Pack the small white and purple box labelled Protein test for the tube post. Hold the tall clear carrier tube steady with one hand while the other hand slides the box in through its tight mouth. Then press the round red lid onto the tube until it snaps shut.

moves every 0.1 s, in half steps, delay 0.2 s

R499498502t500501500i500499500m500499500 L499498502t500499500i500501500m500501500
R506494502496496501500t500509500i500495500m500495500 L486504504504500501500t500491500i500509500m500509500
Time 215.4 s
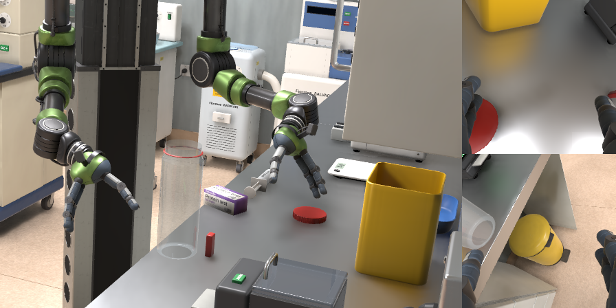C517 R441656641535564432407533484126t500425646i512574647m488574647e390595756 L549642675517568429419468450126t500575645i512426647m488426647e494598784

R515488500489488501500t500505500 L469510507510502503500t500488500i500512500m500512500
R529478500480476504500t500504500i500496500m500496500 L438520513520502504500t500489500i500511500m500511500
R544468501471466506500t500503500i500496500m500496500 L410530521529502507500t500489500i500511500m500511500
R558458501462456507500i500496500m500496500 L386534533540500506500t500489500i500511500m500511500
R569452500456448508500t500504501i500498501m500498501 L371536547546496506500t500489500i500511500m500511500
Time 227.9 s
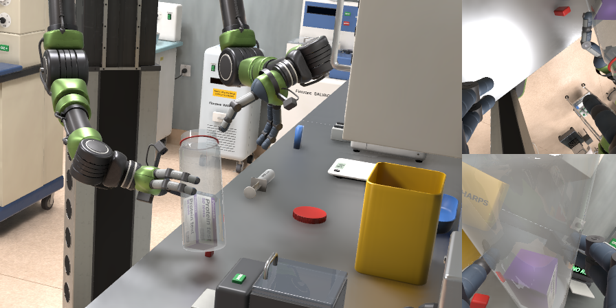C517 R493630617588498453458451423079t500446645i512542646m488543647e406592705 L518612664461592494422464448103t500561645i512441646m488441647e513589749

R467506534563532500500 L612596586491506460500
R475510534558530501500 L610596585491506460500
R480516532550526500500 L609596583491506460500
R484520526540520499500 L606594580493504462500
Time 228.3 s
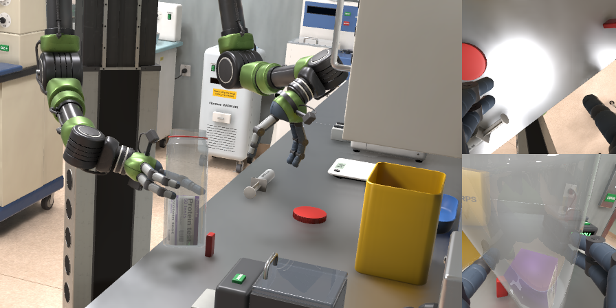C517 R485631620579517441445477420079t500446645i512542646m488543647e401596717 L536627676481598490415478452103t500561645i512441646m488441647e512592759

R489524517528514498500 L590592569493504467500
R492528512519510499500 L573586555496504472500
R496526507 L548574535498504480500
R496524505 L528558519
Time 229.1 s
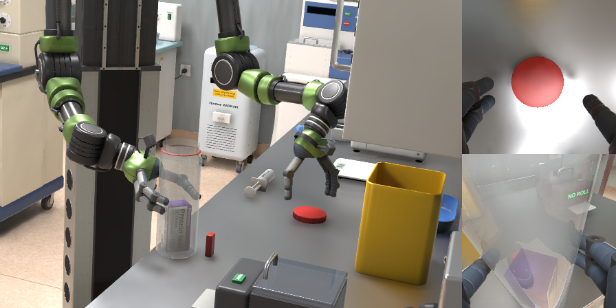C517 R482639625570535438434500425079t500446645i512542646m488543647e399597724 L560653692507599485410500456103t500561645i512441646m488441647e509595769

hold
L500514500t500497500i500503500m500502499
L502530499t500494501i500505501m500503500
L502546499t500497500i500504500m500502500
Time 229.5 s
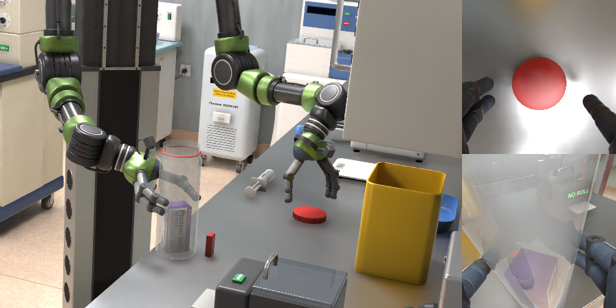C517 R482639625570535438434500425079t500446645i512542646m488543647e399597723 L560653693509598485410501456103t500561645i512441646m488441647e509595769

L503550497t500496500i500504500m500503500
L501544498t500487501i500511501m500511501
L501532498t500496500i500505500m500505500
Lt500497500i500503500m500504500
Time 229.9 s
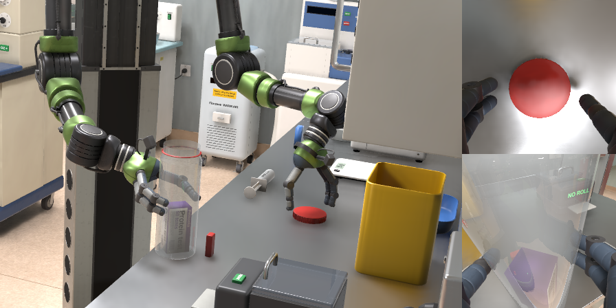C517 R482639624570535438434500425079t500447645i512542646m488543647e399597723 L561659692509598485410501456094t500556646i512445647m488444647e510595768

L499508502t500493499i500506500m500506500
Lt500481498i500514499m500514499
Lt500498500i500502500m500502500
L498500501t500489499i500512499m500510499
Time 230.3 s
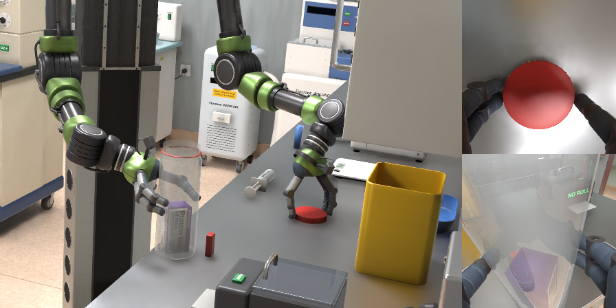C517 R482639625570535438434500425079t500447645i512542646m488543647e399597723 L561663692509598485410501456080t500548646i512452647m488451647e511595768

Lt500477497i500521498m500519499
Lt500470494i500525497m500523498
hold
Lt500468493i500529496m500527497
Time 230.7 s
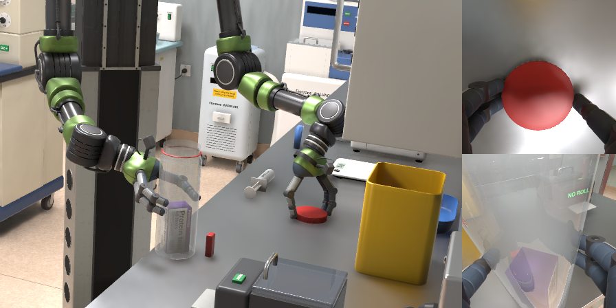C517 R482639625570535438434500425079t500447645i512542646m488543647e399597723 L561664692509598485410502456074t500545645i512454647m488454646e511595768

Lm500527496
hold
hold
L496480499
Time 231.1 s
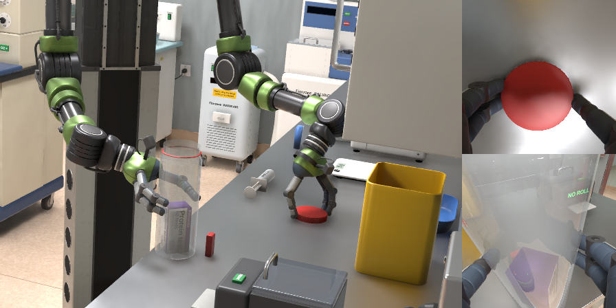C517 R482639625570535438434500425079t500447645i512542646m488543647e399597723 L561664692509598485410502456073t500544645i512454647m488454646e511595768

L491462495499500502500
L479438485
L468424476
L447412459502502501500
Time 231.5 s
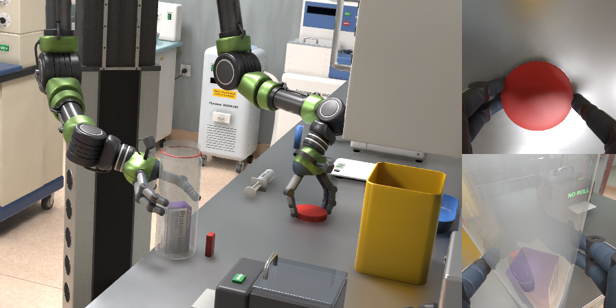C517 R482639625570535438434500425079t500447645i512542646m488543647e399597723 L561662691509598485410501456073t500544645i512454647m488454646e510595768

L431404444502504501500
L414400432504506501500
L404398423504506501500
L397398419503506503500
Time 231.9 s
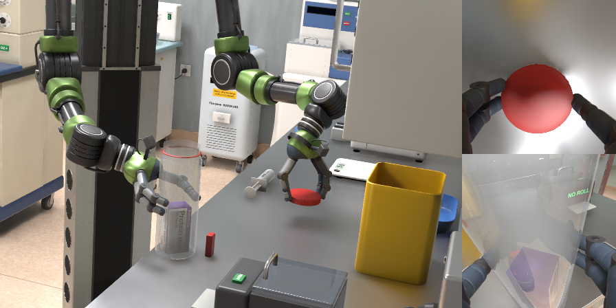C517 R482639625570535438434500425079t500447645i512542646m488543647e399597723 L554649686508599485410501457072t500544645i512455647m488454646e509595767

L395398418503506503500
L393398418503506503500
L393398418503506503500
L393398418503506503500
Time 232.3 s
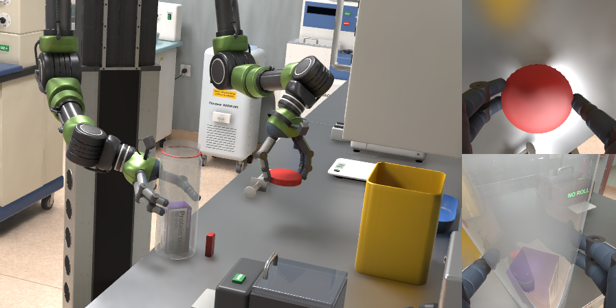C517 R482639624570535438434500425079t500447645i512542646m488543647e399597723 L539634674507599487408501460072t500544645i512455647m488454646e507594761

L393398418
L393398418503504503500
L392398415503506503500
L392402415503506503500
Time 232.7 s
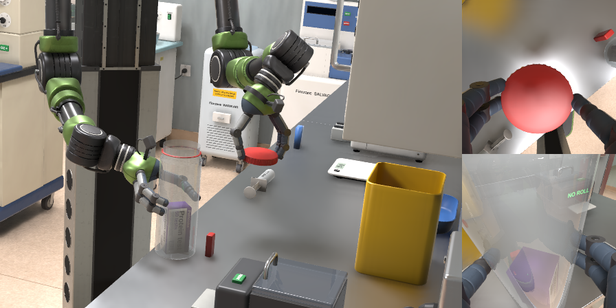C517 R482639624570535438434500425079t500447645i512542646m488543647e399597724 L523618660506599489407501463072t500544645i512455647m488454646e507590750

L393406412503506503500
L394418408503508503500
L395432404505508504500
L401454406505508504500
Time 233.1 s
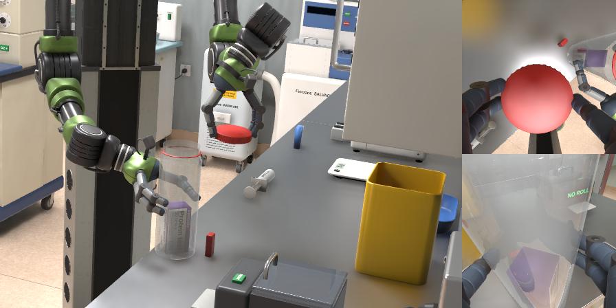C517 R482639624570535438434500425079t500447645i512542646m488543647e399597724 L507603647504600491406501465072t500544645i512455647m488454646e504583735

L410474410507508504500
L428496426507508504500
L446510444505506504500
L465520464505504504500
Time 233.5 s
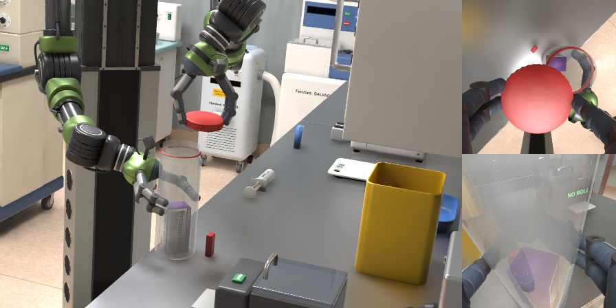C517 R482639624570535438434500425079t500447645i512542646m488543647e399597724 L491595632502600495405501469072t500544645i512455647m488454646e499572720

L480522482
L492518493
hold
hold
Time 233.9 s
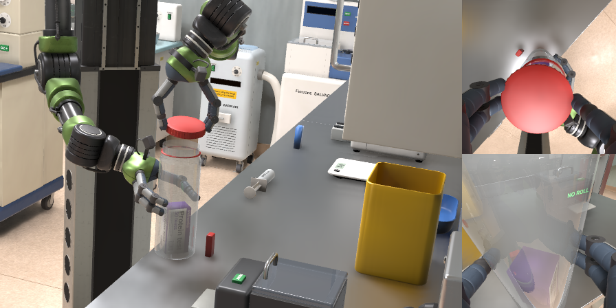C517 R482639624570535438434500425079t500447645i512542646m488543647e399597724 L484597624501600498404500472072t500544645i512455647m488454646e496565713

hold
hold
hold
R501498502
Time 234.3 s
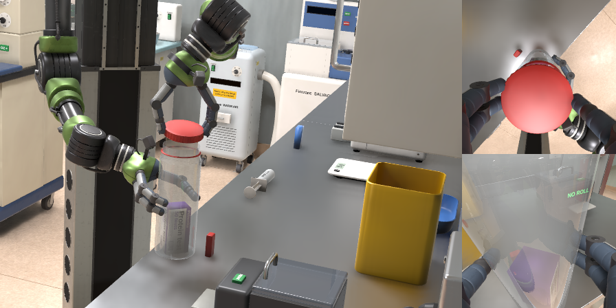C517 R482639624570535438434500425079t500447645i512542646m488543647e399597724 L483599624500600498404500472072t500544645i512455647m488454646e496565713

hold
L503496505
hold
hold
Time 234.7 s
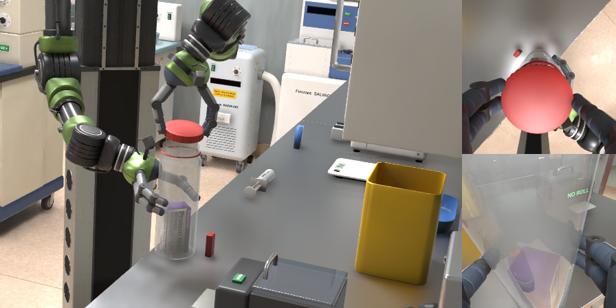C517 R482639624570535438434500425079t500447645i512542646m488543647e399597724 L483599624500600498404500472072t500544645i512455647m488454646e496565713

hold
L500514500502500501500
L499528496
L499532496
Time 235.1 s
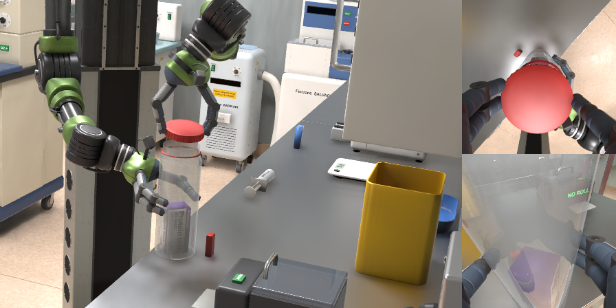C517 R482639624570535438434500425079t500447645i512542646m488543647e399597724 L484599624500600498404500472072t500544645i512455647m488454646e496565714

L498524499
L498514506
L497508511
L495504515
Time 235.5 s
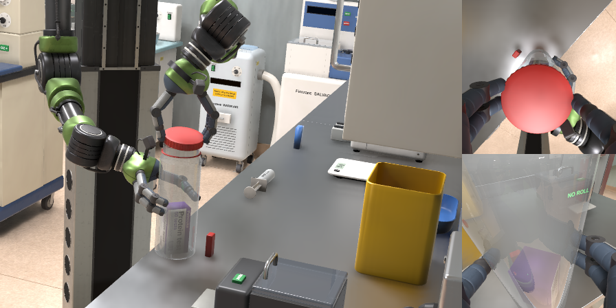C517 R482639624570535438434500425079t500447645i512542646m488543647e399597724 L483603623500600499404500472072t500544645i512455647m488454646e496565713

L495502515496500499500
L495502515489500495500
L496506513479500492500
L497510511476500491500
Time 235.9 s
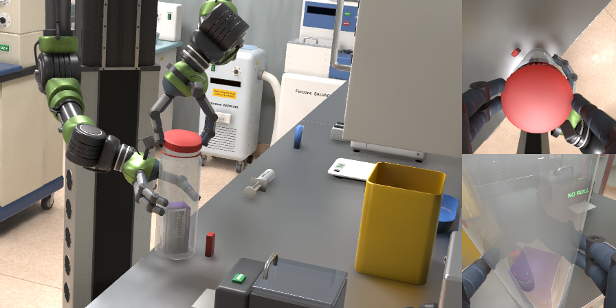C517 R482639624570535438434500425079t500447645i512542646m488543647e399597724 L483604624500600499404500472072t500544645i512455647m488454646e496566715

L499512510476500491500
L501514504483500493500
L502514499
hold
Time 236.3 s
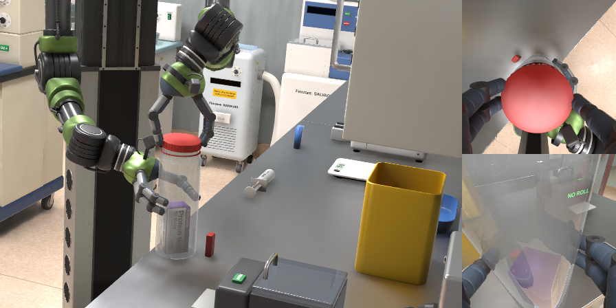C517 R482639625570535438434499425079t500447645i512542646m488543647e399597724 L482606625505599488404501472072t500544645i512455647m488454646e495573721

L502506499498500499500
hold
hold
hold
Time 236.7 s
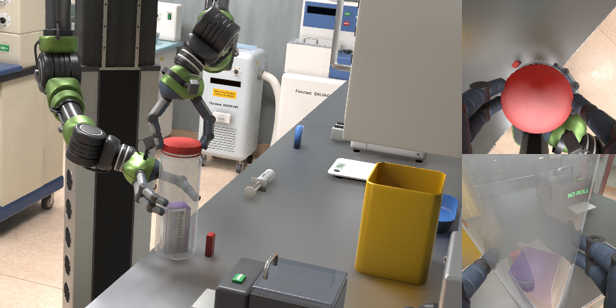C517 R482639624570535438434500425079t500447645i512542646m488543647e399597723 L483607624506598484404502472072t500544645i512455647m488454646e494574722

L501506502
L501512502
L501518502
L501524502
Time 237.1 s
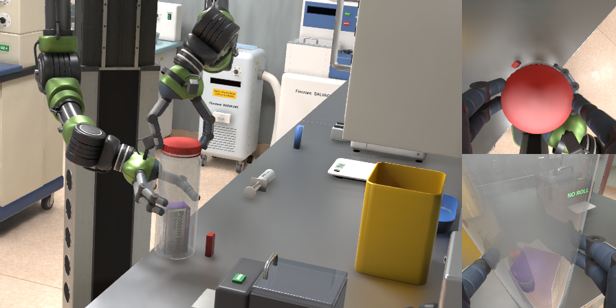C517 R482639625570535438434500425079t500447645i512542646m488543647e399597724 L483607625507598483404502472072t500544645i512455647m488454646e494574722

L501528502
L503532503
L503534503
L503534505
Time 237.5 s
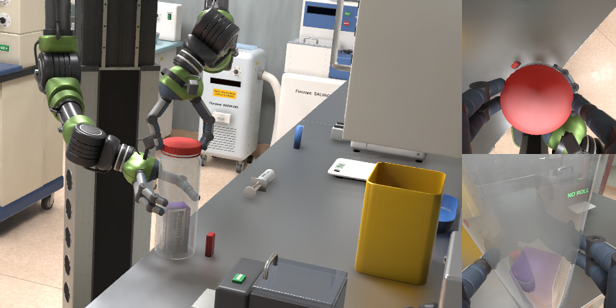C517 R482639625570535438434500425079t500447645i512542647m488543647e399597723 L482607624507598483404502472072t500543645i512455647m488453646e494574722

L503536505
hold
hold
hold
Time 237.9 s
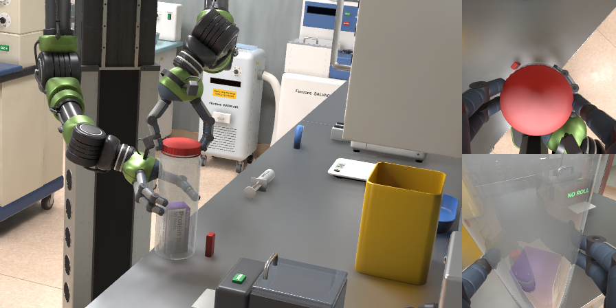C517 R482639625570535438434500425079t500447645i512542647m488544647e399597723 L482608624507598482404501472072t500543644i512455646m488453645e494574722

L503524505
L503516505t500476496i500520498m500521499
L503508505t500492499i500507500m500507500
L503502503t500501500i500499500m500499500
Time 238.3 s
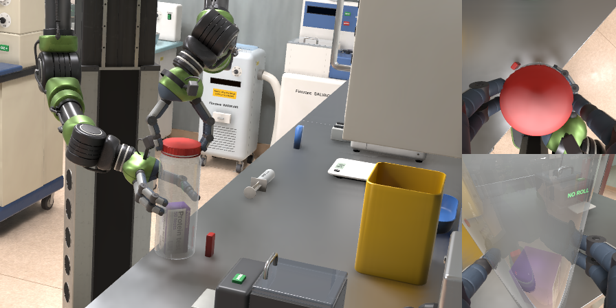C517 R482639625570535438434500425079t500447645i512542647m488544647e399597723 L482608624507598482404502472072t500543644i512455646m488453645e494574722

L503500505t500502500i500498500m500498500
R499500502t500510501i500493500m500493499 Lt500502500i500497500m500497500
Rt500503500i500498500m500498500 L501496504t500503500i500496500m500496500
Rt500499500i500501500m500501500 L501492504t500513501i500489500m500490501
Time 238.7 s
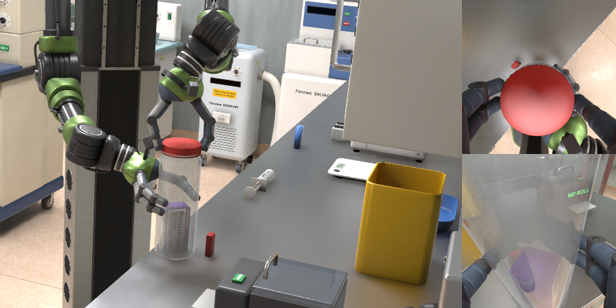C517 R482639624570535438434500425079t500447645i512542647m488543647e399597723 L483608624507598483404502472076t500546644i512453646m488452645e494574722

Rt500498500i500502500m500502500 L499486504t500515501i500491500m500492501
Rt500497500i500503500m500503500 L499478504t500509501
R496498507t500496500i500504500m500504500 L498462506t500502500m500499500
R488496513t500489500i500516500m500515500 L498444508
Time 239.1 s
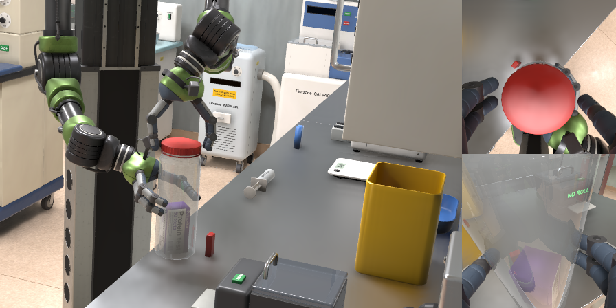C517 R482639624570535438434500425082t500445645i512544647m488545647e399597724 L483607625506598484404502472096t500557645i512444647m488443646e494574723

R473492527t500489500i500518500m500517500 L497420511
R459488540t500494500 L496402513t500499500
R442482556 L495390515
R430478567t500501500 L497390516
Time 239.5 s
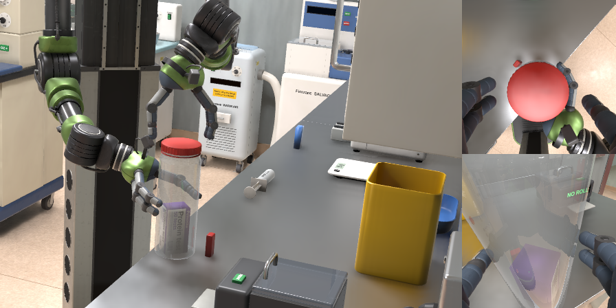C517 R480639626570535438434500425105t500435645i512557647m488558647e398597725 L482600625506598483404501472099t500559645i512443647m488442646e494573721

R421476575t500501500 L498408514
R421478575i500501500 L499430510
R434482562 L500458508
R453486546
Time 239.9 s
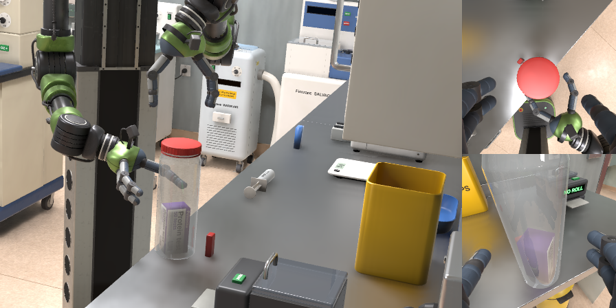C517 R470636635570535438434500425112t500434645i512563647m488563647e394598737 L482584627506598483404501472099t500559645i512443647m488442646e494570718

R473490527
R487494515
hold
hold
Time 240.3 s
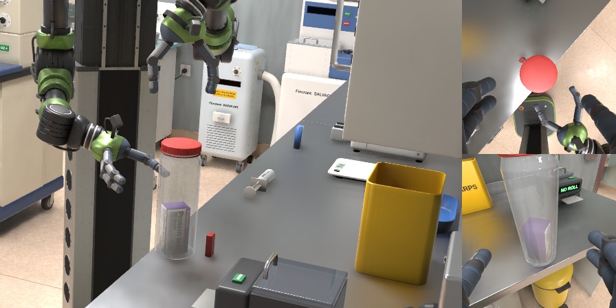C517 R461634643570535438434500425112t500435645i512564647m488563647e392597747 L482579628506598484404502472099t500559645i512443647m488442646e494568716

hold
hold
hold
hold
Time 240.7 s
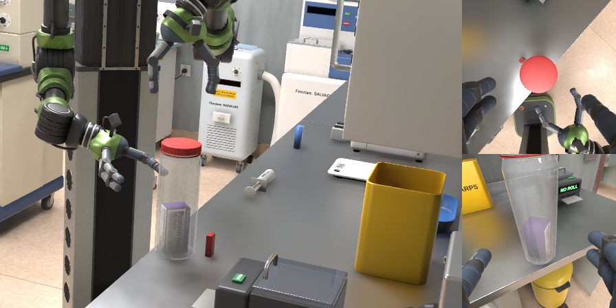C517 R461633643570535438434500425112t500435645i512564647m488563647e392597748 L482579627506598484404502472099t500559645i512443647m488442646e494568716

hold
hold
hold
hold
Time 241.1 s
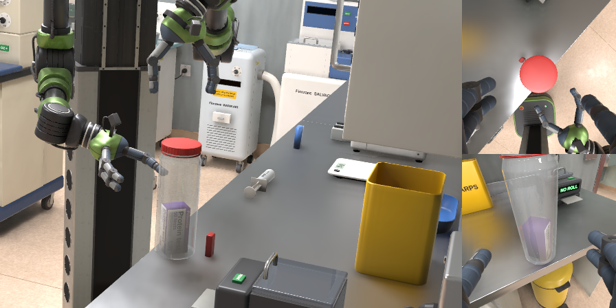C517 R460633643570535438434500425112t500435645i512564647m488563647e392597748 L482579628506598484404502472099t500559645i512443647m488442646e494568716

hold
hold
hold
hold
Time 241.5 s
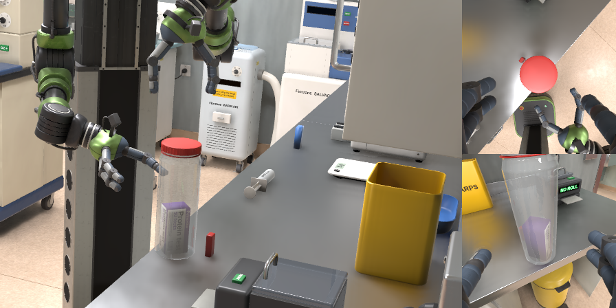C517 R461633643570535438434500425112t500435645i512564647m488563647e392597748 L482579628506598484404502472099t500559645i512443647m488442646e494568716

hold
hold
hold
hold
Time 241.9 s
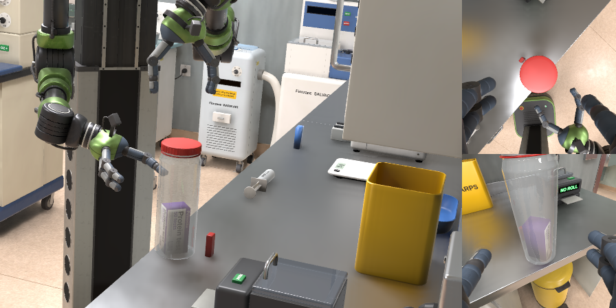C517 R461633643570535438434500425112t500435645i512564647m488563647e392597748 L482579628506598484404502472099t500559645i512443647m488442646e494568716

done
